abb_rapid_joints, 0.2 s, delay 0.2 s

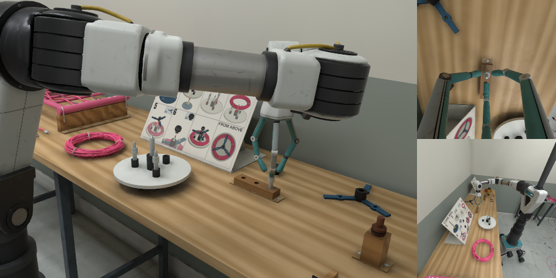R joints 81 63 -82 89 -96 88 65, 540 -355 78, 0 0 -100, -77 63 0, 29, tips 0 -21 199, 18 11 199, -18 11 199. Torso joints 341. Camera -394 -666 522, 83 44 -35, 48 -88 2
MoveAbsJ [80.6,63.3,-81.7,88.8,-95.7,87.5,64.6], vmax, fine, tool0;
g_MoveTo 28.7;
Set_thumb [0.0,-20.7,199.1];
Set_index [17.9,10.6,199.4];
Set_middle [-17.8,10.5,199.5];
Set_torso [340.6];

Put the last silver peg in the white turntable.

MoveAbsJ [80.8,63.2,-85.0,88.4,-95.6,84.4,64.6], vmax, fine, tool0;
g_MoveTo 14.1;
Set_thumb [0.0,-13.6,199.1];
Set_index [10.9,6.4,199.4];
Set_middle [-10.9,6.3,199.5];
Set_torso [339.2];
